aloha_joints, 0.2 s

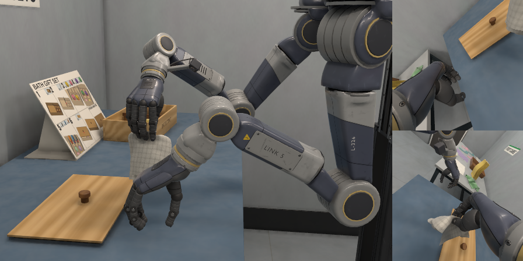R joints 5 44 -29 84 58 -93 -44, 480 28 213, 1 11 -99, 8 99 11, 0, tips 13 36 125, 21 50 126, 4 53 125, -13 47 122, -27 48 109. L joints 30 0 -17 118 7 -81 -11, 425 251 107, 0 0 -100, -100 -2 0, 36, tips 15 -22 124, 21 -72 125, 4 -73 125, -13 -73 121, -27 -75 109. Torso joints 637. Base. Camera 286 958 475, 9 -96 -26, -100 -10 2
[0.518, 0.001, -0.289, 2.053, 0.130, -1.422, -0.188, 0.37, 0.015, -0.022, 0.124, 0.021, -0.072, 0.125, 0.004, -0.073, 0.125, -0.013, -0.073, 0.121, -0.027, -0.075, 0.109, 0.090, 0.776, -0.513, 1.467, 1.016, -1.628, -0.772, 0.00, 0.013, 0.036, 0.125, 0.021, 0.050, 0.126, 0.004, 0.053, 0.125, -0.013, 0.047, 0.122, -0.027, 0.048, 0.109, 0.637, 0.000, 0.000, 0.000]

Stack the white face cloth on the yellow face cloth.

[0.514, 0.002, -0.292, 2.054, 0.125, -1.422, -0.183, 0.37, 0.015, -0.022, 0.124, 0.021, -0.072, 0.125, 0.004, -0.073, 0.125, -0.013, -0.073, 0.121, -0.027, -0.075, 0.109, 0.094, 0.774, -0.512, 1.468, 1.018, -1.630, -0.775, 0.00, 0.020, 0.073, 0.106, 0.019, 0.029, 0.115, 0.005, 0.043, 0.120, -0.012, 0.047, 0.122, -0.028, 0.049, 0.109, 0.637, 0.002, -0.008, 0.000]
